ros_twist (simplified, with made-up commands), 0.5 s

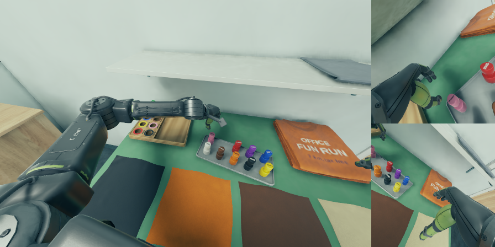R 343 -360 223, 0 0 -100, 100 0 0, 96, tips 15 -12 123, 21 106 124, 4 106 125, -13 107 122, -28 104 102. L 574 41 107, 25 -9 -96, -90 34 -26, 45, tips 15 -16 124, 24 -77 125, 6 -77 125, -10 -40 66, -22 -39 60. Base. Head 18 42. Camera 101 25 514, 71 23 -67, 31 -95 0

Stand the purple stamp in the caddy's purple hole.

right_twist: {linear: {x: 0.000, y: -0.001, z: 0.000}, angular: {x: 0.00, y: 0.00, z: 0.00}}
right_gripper: {position: 0.096}
right_thumb: {thumb_x: 0.000, thumb_y: 0.000, thumb_z: 0.000}
right_index: {index_x: 0.000, index_y: 0.000, index_z: 0.000}
right_middle: {middle_x: 0.000, middle_y: 0.000, middle_z: 0.000}
right_ring: {ring_x: 0.000, ring_y: 0.000, ring_z: 0.000}
right_little: {little_x: 0.000, little_y: 0.000, little_z: 0.000}
left_twist: {linear: {x: -0.062, y: -0.189, z: 0.010}, angular: {x: 0.01, y: 0.02, z: -0.26}}
left_gripper: {position: 0.046}
left_thumb: {thumb_x: 0.000, thumb_y: 0.000, thumb_z: 0.000}
left_index: {index_x: 0.000, index_y: 0.000, index_z: 0.000}
left_middle: {middle_x: 0.000, middle_y: 0.000, middle_z: 0.000}
left_ring: {ring_x: 0.000, ring_y: 0.000, ring_z: 0.000}
left_little: {little_x: 0.000, little_y: 0.000, little_z: 0.000}
cmd_vel: {linear: {x: 0.000, y: 0.000}, angular: {z: 0.000}}
head: {pan: 0.00, tilt: 0.00}
